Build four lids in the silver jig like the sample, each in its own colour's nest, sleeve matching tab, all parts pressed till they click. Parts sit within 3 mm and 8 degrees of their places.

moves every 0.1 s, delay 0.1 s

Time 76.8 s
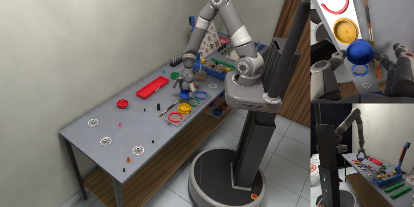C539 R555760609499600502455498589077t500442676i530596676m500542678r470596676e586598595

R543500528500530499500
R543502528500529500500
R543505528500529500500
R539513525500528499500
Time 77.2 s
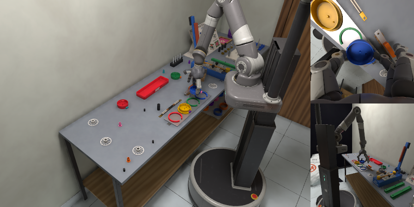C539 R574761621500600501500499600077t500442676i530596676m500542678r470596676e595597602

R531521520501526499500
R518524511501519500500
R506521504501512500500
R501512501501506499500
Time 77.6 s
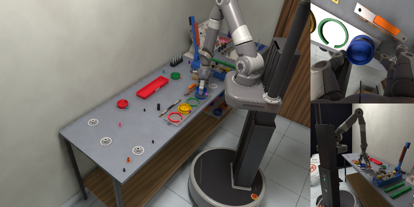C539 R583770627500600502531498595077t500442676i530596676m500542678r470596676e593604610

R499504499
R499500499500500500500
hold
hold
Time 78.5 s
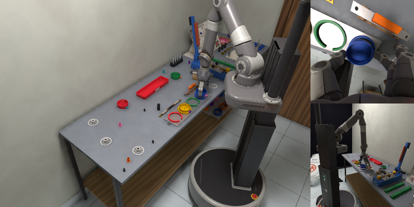C539 R583771627501600502532498595077t500442676i530596676m500542678r470596676e592605610

R503503503
R502503503
R501503501
R500505500
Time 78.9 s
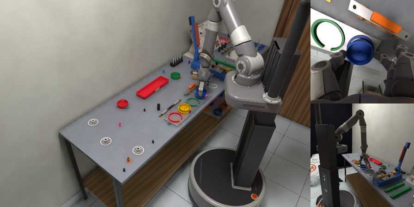C539 R584773628501600502532498595077t500442676i530596676m500542678r470596676e592607612

R500508500
R500508500
R500507500
R500504500
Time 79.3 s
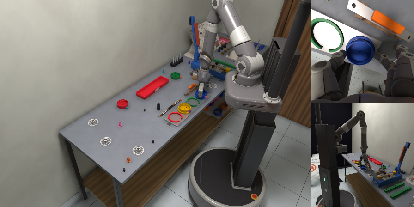C539 R584776628501600502532498595077t500442676i530596676m500542678r470596676e590610614

hold
hold
hold
Rt500505500m500493499
Rt500501500m500499500
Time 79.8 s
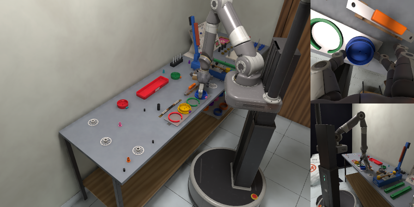C539 R584777628501600502532498595077t500442676i530596676m500542678r470596676e590610614

Rt500498500m500501500
Rt500497500m500502500
Rt500496500m500503500
Rt500492500i500508496m500512500r500508496
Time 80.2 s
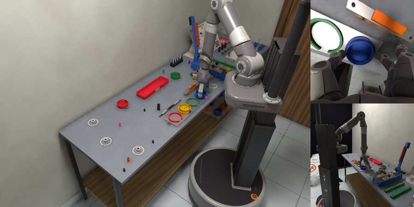C539 R584777628501600502532498595081t500440676i530596676m500545678r470596676e590610614

Rt500490500i500517490m500517500r500517490
Rt500494500i500522486m500514500r500522486
R500496500t500499500i500516489m500507500r500516489
R500491500t500504500i500513490r500513490
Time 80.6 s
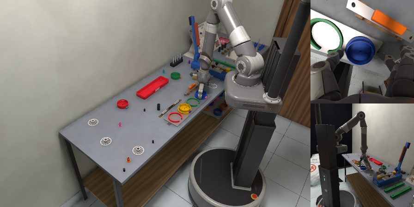C539 R584776628501600502532498595105t500432676i530615664m500560679r470615664e590609613

R500484500500501500500t500505500i500509493r500509493
R499477501500503500500
R492474511500506500500
R483477525499510500500i500501499r500501499
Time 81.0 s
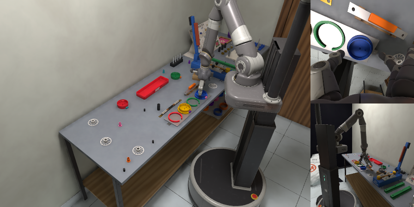C539 R582767630501600502537498593101t500436676i530624657m500560679r470624657e595602608

R476483538499514500500
R471491545500516500500e497509508
R469497547500516500500
R469499547500515500500
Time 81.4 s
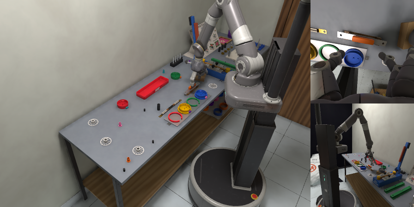C539 R572762646501600501555498583101t500437676i530624657m500560679r470625657e596603609

R468500547500515500500
R469500547501516500500
R469500547501516500500
R469500547501515501500
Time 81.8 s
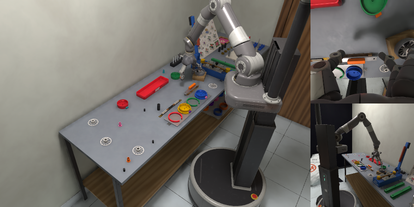C539 R556762670502600500576498565101t500437676i530625657m500560679r470625657e586615617

R469502547501515501500
R469504547501516500500e484536516
R472510542501515500500
R477518535501513501500
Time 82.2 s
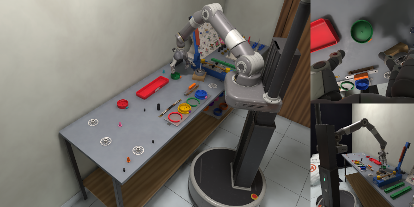C539 R542764690502600499589498545101t500437676i530625657m500560679r470625657e579632624

R485522523502510501500
R493522510502507501500
R499516503
R501507501501501500500
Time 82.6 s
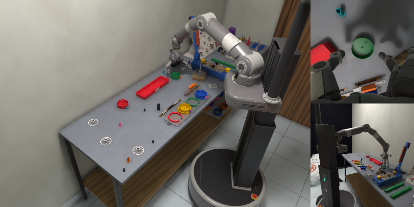C539 R538773696502600500594498534101t500437676i530625657m500560679r470625657e575644627

R501500500
hold
hold
R500500500
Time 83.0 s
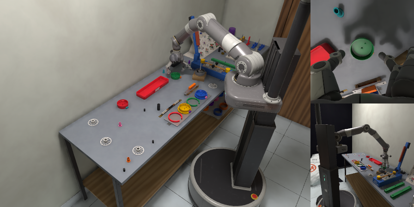C539 R538773696502600501594498534101t500437676i530625657m500560679r470625657e575644627

hold
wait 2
R501507501t500505500m500496500
R502513502
R502515501
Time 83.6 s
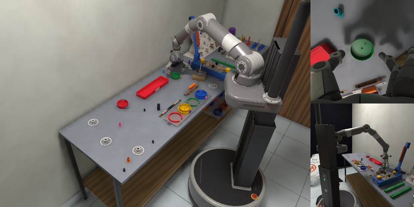C539 R538775696502600500594498534097t500438676i530625657m500559679r470625657e575646628

R501512501t500503500m500496500
R500506500m500496500
R500503499t500497500m500496500
Rm500496500
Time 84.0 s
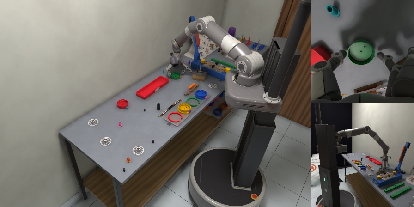C539 R539779697502600501594498534090t500441676i530625657m500554679r470625657e575649629

Rm500496500
Rm500496500
Rm500495500
Rm500495500
